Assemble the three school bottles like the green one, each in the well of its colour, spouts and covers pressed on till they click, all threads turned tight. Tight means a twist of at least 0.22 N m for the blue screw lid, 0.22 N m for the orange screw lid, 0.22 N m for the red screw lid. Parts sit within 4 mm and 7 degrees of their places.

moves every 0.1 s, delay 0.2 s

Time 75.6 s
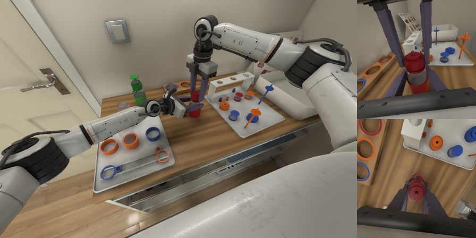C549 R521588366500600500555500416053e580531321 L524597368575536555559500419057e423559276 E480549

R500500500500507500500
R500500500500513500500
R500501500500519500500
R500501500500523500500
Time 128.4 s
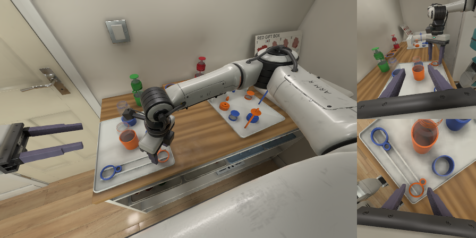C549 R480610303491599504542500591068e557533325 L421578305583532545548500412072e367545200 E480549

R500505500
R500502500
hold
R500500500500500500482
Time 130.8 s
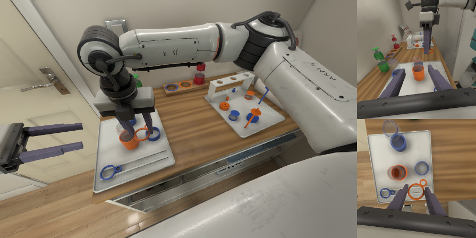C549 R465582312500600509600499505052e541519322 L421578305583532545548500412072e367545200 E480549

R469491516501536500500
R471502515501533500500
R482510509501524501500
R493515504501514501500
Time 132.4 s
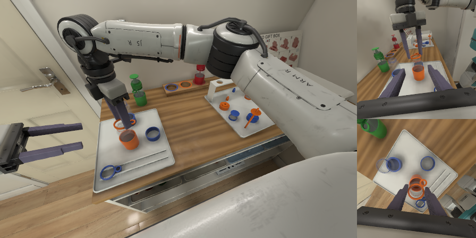C549 R448582321496600495576500434052e525521317 L421578305583532545548500412072e367545200 E480549

R498502497501500499500
R499501498504500496500
R499501500508500494500
R499504500508500494500
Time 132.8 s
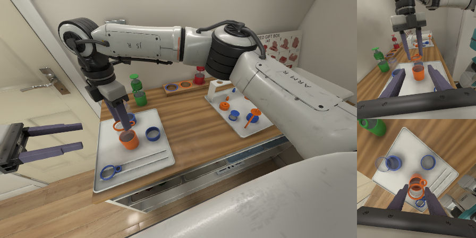C549 R447583320498600497576499435052e523521316 L421578305583532545548500412072e367545200 E480549

R501507500507500494500
R501509501
R500510500
R500509500
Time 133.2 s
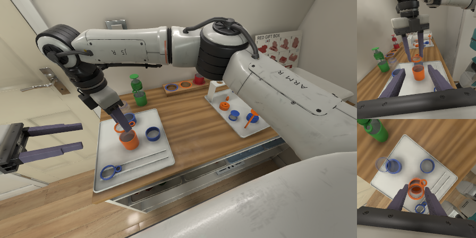C549 R447585320506600507576500435052e519519313 L421578305583532545548500412072e367545200 E480549

R500506501
hold
hold
hold
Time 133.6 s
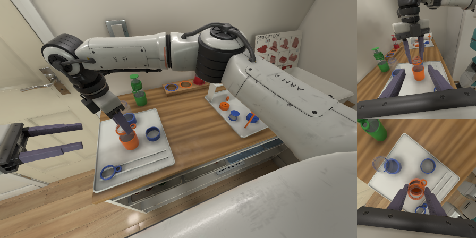C549 R447589320506600507576500435052e518521313 L421578305583532545548500412072e367545200 E480549

R500500500500500500514
hold
hold
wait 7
R501494500
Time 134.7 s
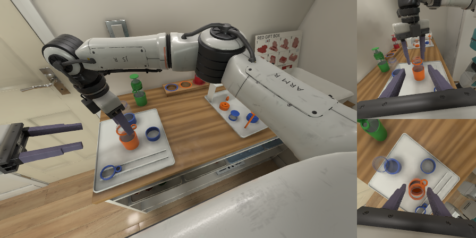C549 R447589320506600507576500435066e518521313 L421578305583532545548500412072e367545200 E480549

R503483500
R514475502501500499500
R529470505
R544472507501501499500
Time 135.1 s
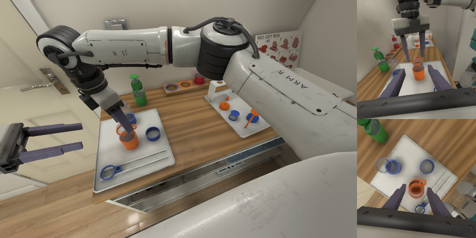C549 R449584320506600507576500435066e519519313 L421578305583532545548500412072e367545200 E480549

R554478509501501498500
R559484509501500498460
R561488509501501498460
R562491509501502498460
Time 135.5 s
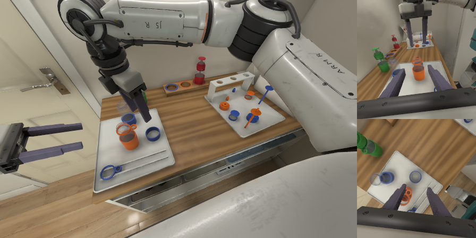C549 R469573324508599510575500434066e536512319 L421578305583532545548500412072e367545200 E480549

R562493509501502498500
R563495510501502497462e557495495
R563497510501502498500e557490488
R562498509500503498500e556496485
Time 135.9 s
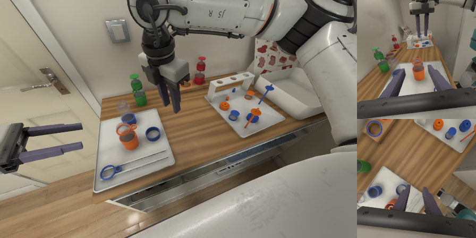C549 R500569328510599512573501432026e568510320 L421578305583532545548500412072e367545200 E480549

R562499509500504498500e553505483
R562500510500505498500
R562501509500506498500
R562502509501507498500
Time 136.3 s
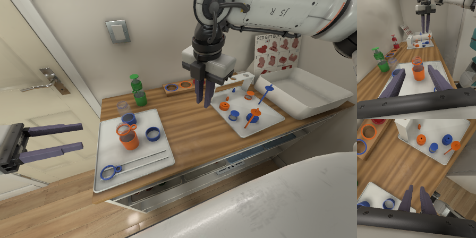C549 R528568332512598513569501428022e593511312 L421578305583532545548500412072e367545200 E480549

R562503509501508499500
R562505509500509499500
R562507509500510498500
R558510509500511498500
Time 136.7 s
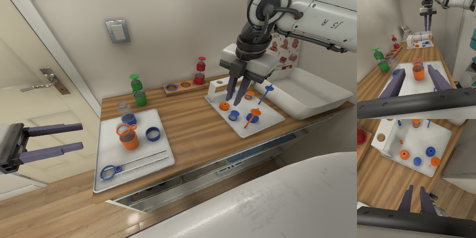C549 R555570336514598512560501420022e613520299 L421578305583532545548500412072e367545200 E480549

R552513508500511499500
R541514506500509499500
R527515504500507499500
R514512502500505499500
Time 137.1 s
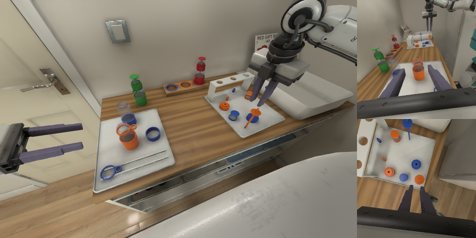C549 R577574339517598509548500412022e622526289 L421578305583532545548500412072e367545200 E480549

hold
hold
hold
R499506501
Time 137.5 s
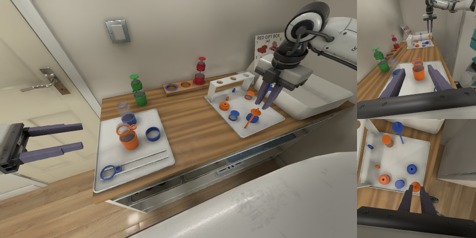C549 R582578340518598508543499410022e624528285 L421578305583532545548500412072e367545200 E480549

R498513502
R498516502
R499515501
R499512500
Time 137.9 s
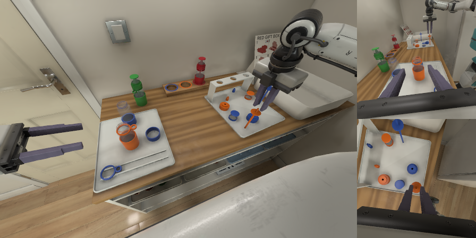C549 R582582340518598508543499410022e624529285 L421578305583532545548500412072e367545200 E480549

R500509500
R500505500
hold
hold
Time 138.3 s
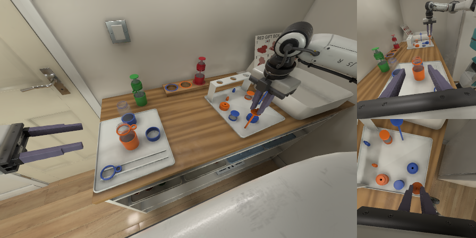C549 R581587341518598508543499410022e624530285 L421578305583532545548500412072e367545200 E480549

R500500500501500500485
hold
hold
hold
R500500500499500500497
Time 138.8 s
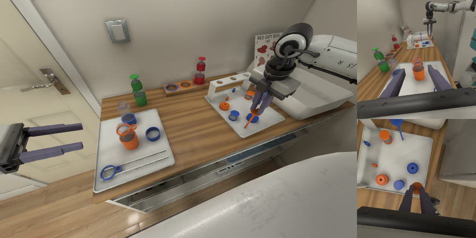C549 R581587341518598509543500410007e625530285 L421578305583532545548500412072e367545200 E480549

hold
hold
hold
R497488500501498500500
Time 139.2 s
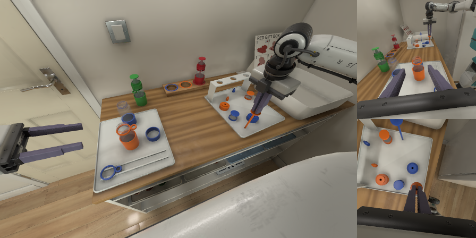C549 R581587341518598508543500410006e625530285 L421578305583532545548500412072e367545200 E480549

R492477499501496500500
R477472496500491500500e491487512
R462471494499485500500
R451472493500482500500
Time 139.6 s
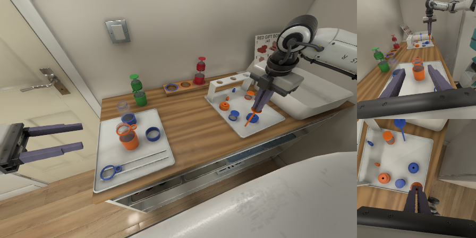C549 R578580340518598510547500412006e623527288 L421578305583532545548500412072e367545200 E480549

R444476491500481500500
R441478491499480500500
R440480491499480500500e465477529
R440481490500480501500e462476525
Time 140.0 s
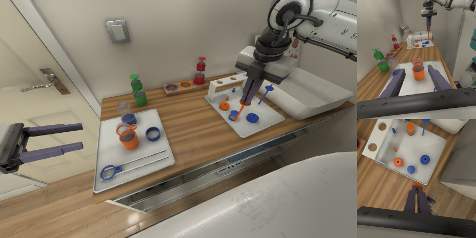C549 R559570337515598514567500426006e615520297 L421578305583532545548500412072e367545200 E480549

R440482490500480501500e460477522
R440484490499480501500
R439484491500480501500
R439485490500480501500
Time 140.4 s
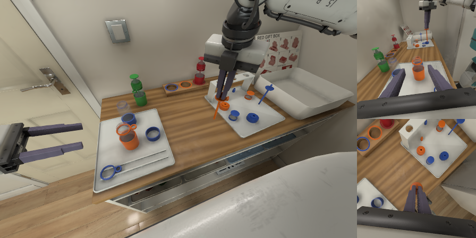C549 R532561333511598517587499450006e598510309 L421578305583532545548500412072e367545200 E480549

R438486489500480501500
R438487490500480501500
R438487490500480500500e448487503
R438488490500480500500e448488499
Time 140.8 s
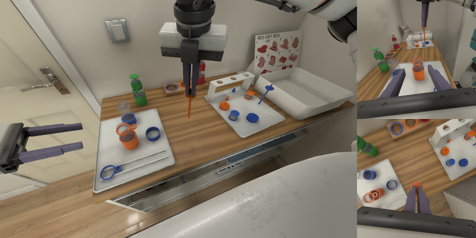C549 R501553328504598519599499483006e569501317 L421578305583532545548500412072e367545200 E480549

R438489490500480501500
R438492490500480501500
R439494490500481501500
R443498491501482501500
